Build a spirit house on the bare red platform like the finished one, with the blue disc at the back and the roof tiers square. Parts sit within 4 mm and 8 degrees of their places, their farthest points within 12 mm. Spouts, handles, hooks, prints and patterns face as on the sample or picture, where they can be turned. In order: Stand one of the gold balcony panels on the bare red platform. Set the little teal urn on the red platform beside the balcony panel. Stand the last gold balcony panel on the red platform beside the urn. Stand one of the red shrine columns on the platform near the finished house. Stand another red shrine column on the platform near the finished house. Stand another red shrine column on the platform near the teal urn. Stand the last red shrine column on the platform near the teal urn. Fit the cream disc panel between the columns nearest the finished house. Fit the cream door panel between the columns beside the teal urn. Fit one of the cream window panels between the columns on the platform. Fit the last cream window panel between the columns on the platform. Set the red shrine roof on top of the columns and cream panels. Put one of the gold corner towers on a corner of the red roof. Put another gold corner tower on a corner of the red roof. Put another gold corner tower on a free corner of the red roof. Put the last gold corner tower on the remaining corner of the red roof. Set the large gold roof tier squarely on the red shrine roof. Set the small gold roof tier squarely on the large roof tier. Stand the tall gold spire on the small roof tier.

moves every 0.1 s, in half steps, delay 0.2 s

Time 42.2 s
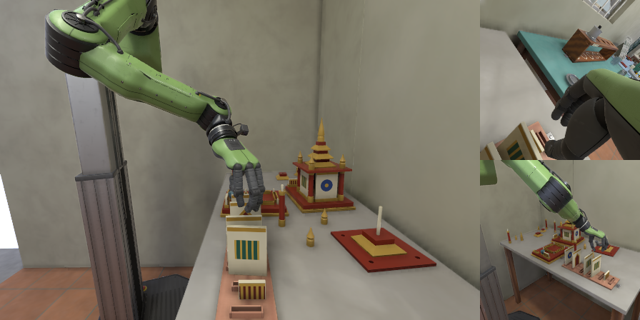C512 R505548351503599487544487411026t515526624i523567626m507567625r490541566e429469360

R507542458502532496500i500501500m500501500
R502548464503532498500
R499550474504532499500r500501500
R497548482504528499500
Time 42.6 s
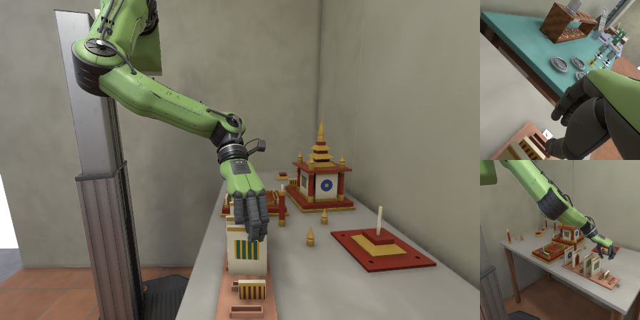C512 R506558342502599489520488403026t515527625i524567625m507567625r490540566e435478368

R496544491504524499500
R495534496504516499500
R497524500503510500500
R498512501503506500500
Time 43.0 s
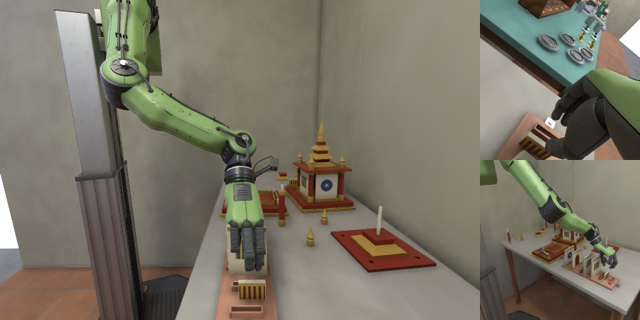C512 R506568339501600493502493400026t515527625i524567625m506567625r490541566e441483376

R500502500
hold
hold
hold
hold
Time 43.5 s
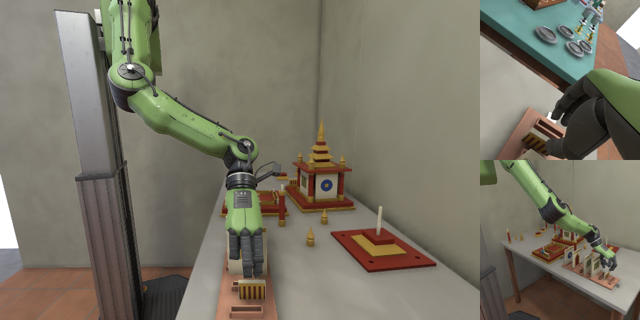C512 R506570339500600494499494400026t515527625i524567625m506567625r490541566e443484377

R498498501500500500500
hold
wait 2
R502510499
R502522499503502500500
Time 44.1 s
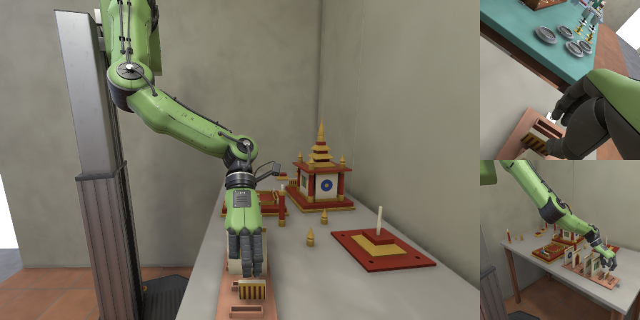C512 R505570340500600493499493400026t515527625i524567625m506567625r490541566e442484377

R500528500506504501500
R501530502506504501500
R500526500504502499500
R500520500504502499500
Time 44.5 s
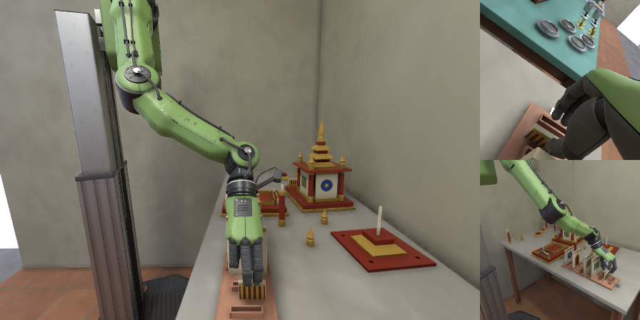C512 R506575339500600497497497400026t515527625i524567625m506567625r490541566e447485380

R500516500
R500514500503502500500
hold
R500502500
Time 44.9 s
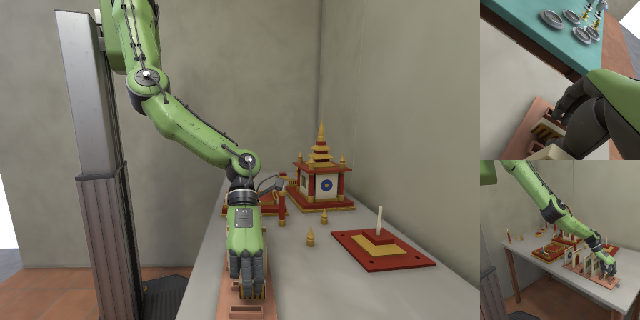C512 R506580339500600500496500400026t515527625i524567625m506567625r490541566e450486383

hold
hold
Rt500505500i500496500m500497500
Rt500506500i500495500m500496500
Ri500495500m500496500
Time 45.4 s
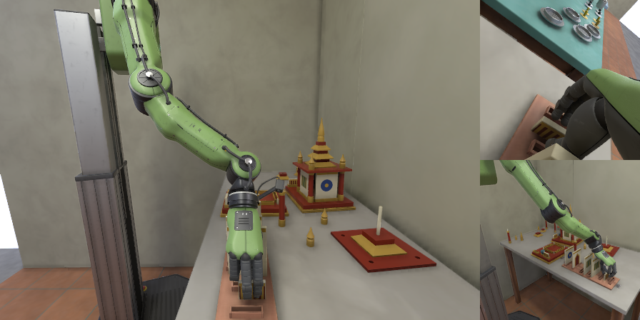C512 R506580339500600500496500400025t515527625i524567625m506567625r490541566e451486383

Rt499505500i500495500m500496500
Rt499505500i500495500m500496500
Rt500505500i500495500m500496500
Rt500505500i500495500m500496501
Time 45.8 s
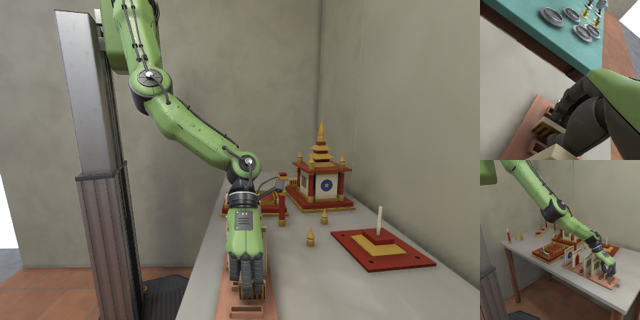C512 R506580339500600500496500400012t515534625i524560626m506561625r490541566e451486383

Rt500505500i500495500m500496501
Rt500501500i500499500m500495500
Rt501506498i499497499m500498499
Rt501514495i499494497m499495497r500500498
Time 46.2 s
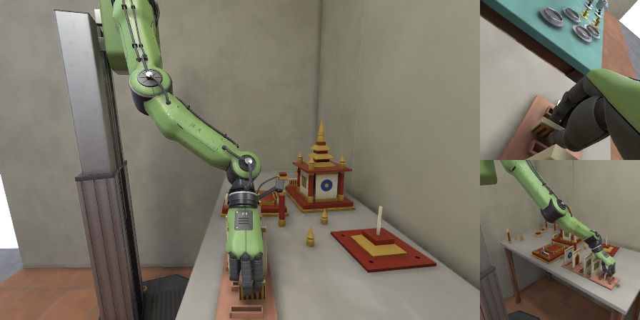C512 R506580339500600500496500400006t515537625i524556626m507557626r490541566e451486383

Rt502521491i498490496m499493495r500500497
Rt502521491i498489496m499491495
Rr500500497
Rr500500497
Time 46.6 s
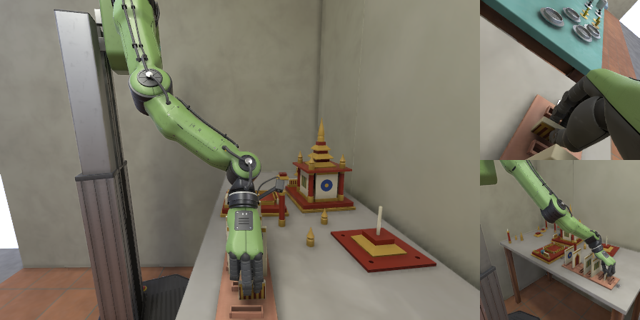C512 R506580339500600500496500400003t515539624i524556626m506557625r490541564e451486383

hold
Rr500500497
Rr500498500
hold
hold
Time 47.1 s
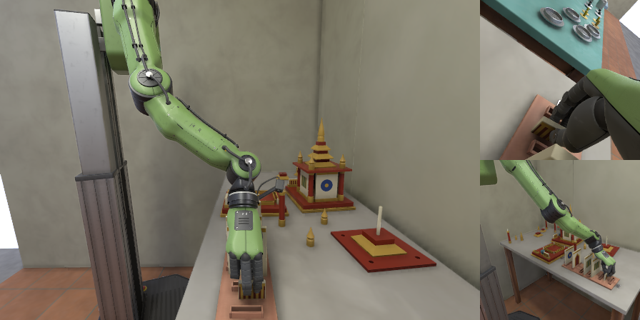C512 R506580339500600500496500400003t515539624i524556626m506557625r490539561e451486383

Rr500498502
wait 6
R500490500497500500500
R500476500494498499500
R496462498493494500500
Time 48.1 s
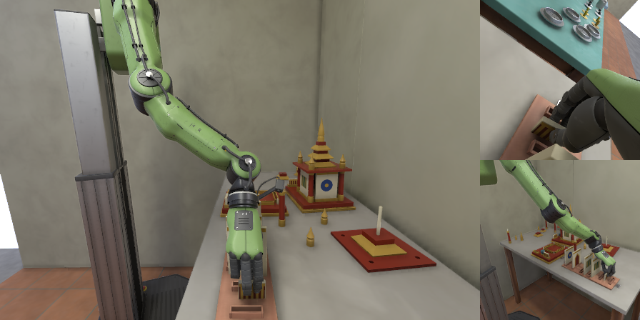C512 R506579339500600499496499400003t515539624i524556626m506557625r490537563e450486383

R492450496490492500500
R486440490489490498500
R477436489486488498500
R466432490486486498500
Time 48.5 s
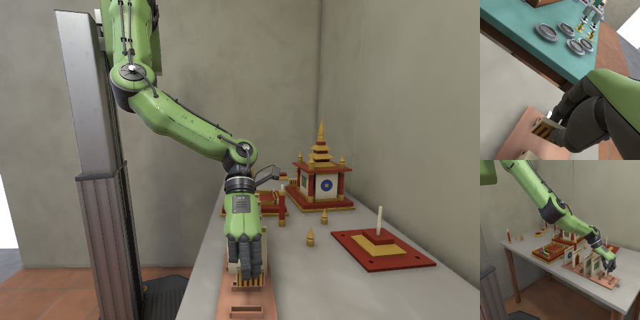C512 R504568338501600492501492400003t515539624i524556626m506557625r490537563e440483375

R459432495486486498500
R455434503488486497500
R451436511489486498500
R450444519492486499500
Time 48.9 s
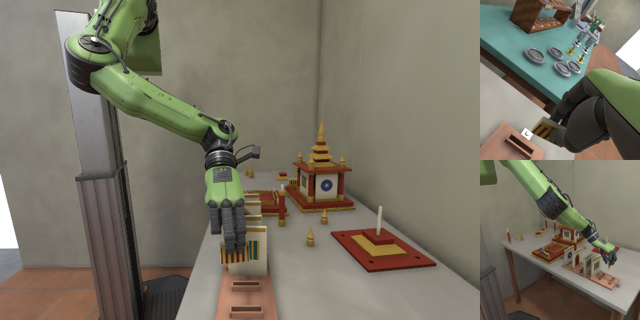C512 R495553336504598481511481402003t515539624i524556626m506557625r490537563e428471361

R453454524496488501500
R460466524498490501500
R471478518498494501500
R485490510
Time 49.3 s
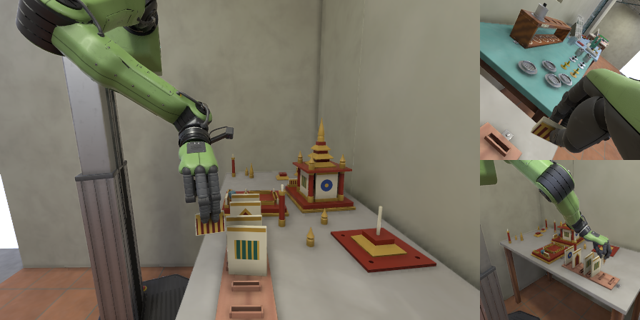C512 R485542340507597477521477405003t515539624i524556626m506557625r490537563e423456352

hold
hold
hold
hold
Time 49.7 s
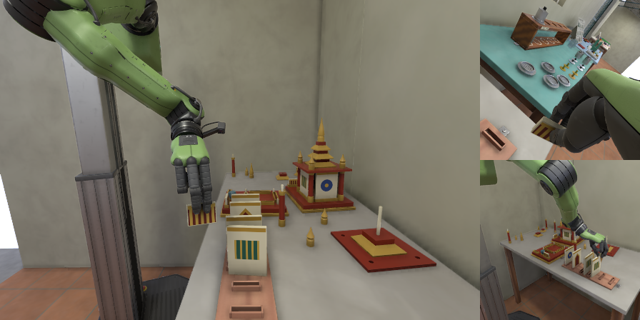C512 R483541341507597477521476405003t515539624i524556626m506557625r490537563e423454351

R498500501
B500500501
B498500506
R500500500500498500500 B495500513
B493500520
R498500501500500500500 B491500527
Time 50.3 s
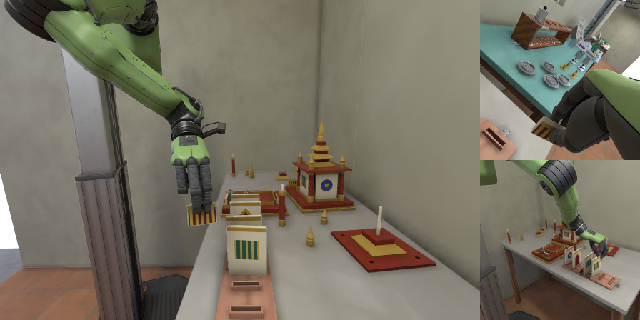C512 R484541342507597477523476405003t515539624i524556626m506557625r490537563e424454351

R501500502 B488500534
B486500540
B484499545
B482499551
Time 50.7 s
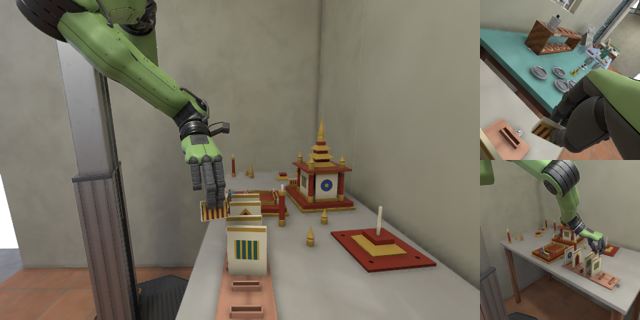C512 R491541349509597478531477408003t515539624i524556626m506557625r490537563e430454352

B480499556
R500498503 B479499560
B477499565
B476498570
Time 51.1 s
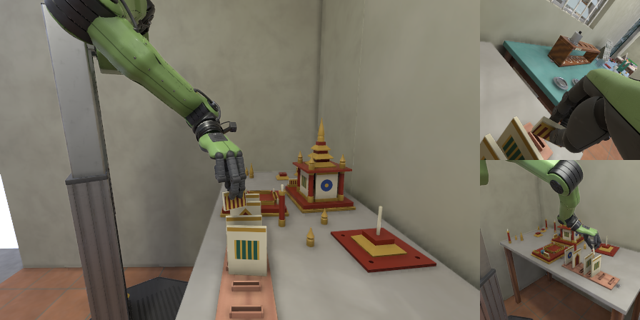C512 R500541363512597480546477414003t515539624i524556626m506557625r490537563e441454356

R500500500 B474498574
B473498575
B473498577
R500500500 B472498581
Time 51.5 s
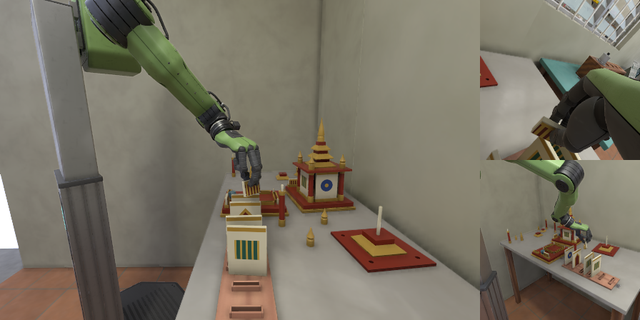C512 R509541383516597483563477426003t515539624i524556626m506557625r490537563e453454364

B471498582
B471497583
B471497584
B471497582
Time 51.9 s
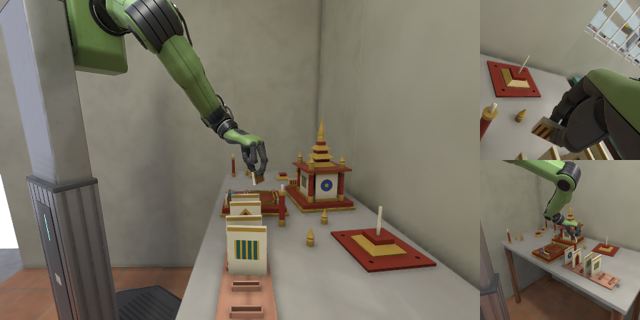C512 R514541408520597488580477444003t515539624i524556626m506557625r490537563e464454376

B471497580
B472497579
B472498577
B473498575
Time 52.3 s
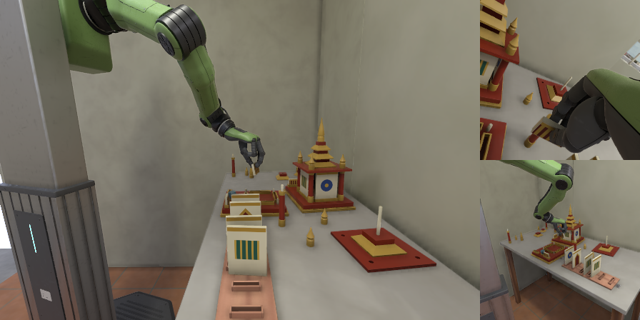C512 R512541435522597493591477466003t515539624i524556626m506557625r490537563e472454390

B475498573
B476498570
B477498566
B479498561
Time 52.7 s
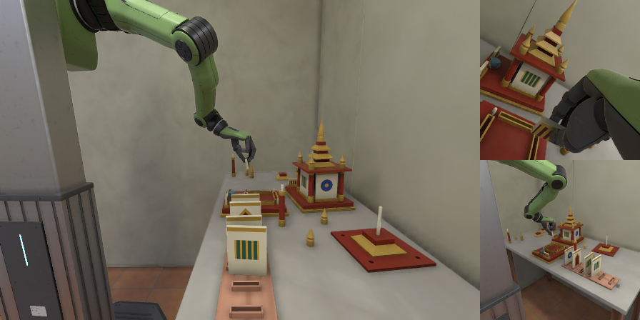C512 R505541457523597498597477488003t515539624i524556626m506557625r490537563e476454404

B480498556
B482498551
R500500497 B484498546
B486498540
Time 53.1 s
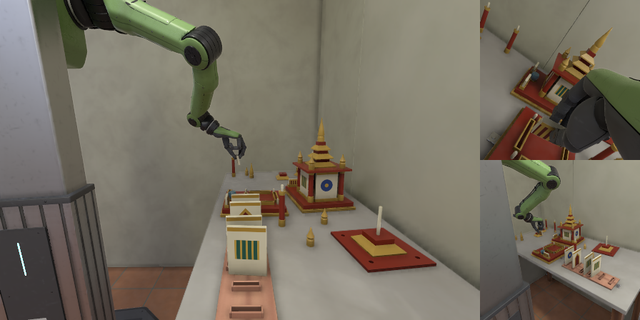C512 R496541473523597503597477506003t515539624i524556626m506557625r490537563e477454416

B488499533
B491499527
B493499522
R500500500 B495499516
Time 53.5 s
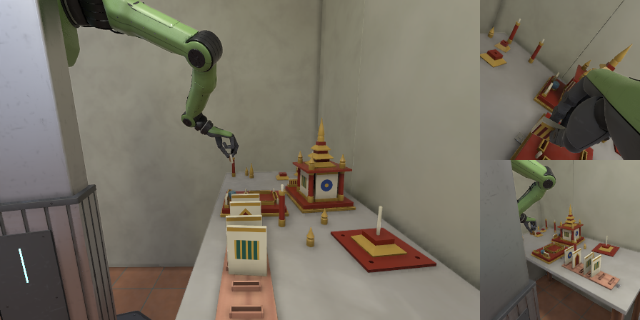C512 R489541481523597505596477517003t515539624i524556626m506557625r490537563e477454422

B498499509
hold
R500500500
hold
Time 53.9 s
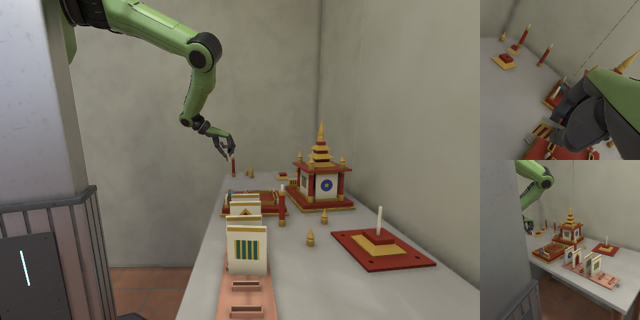C512 R486541484523597506595477521003t515539624i524556626m506557625r490537563e476454424

hold
hold
hold
R501516487500504503500 B500500500
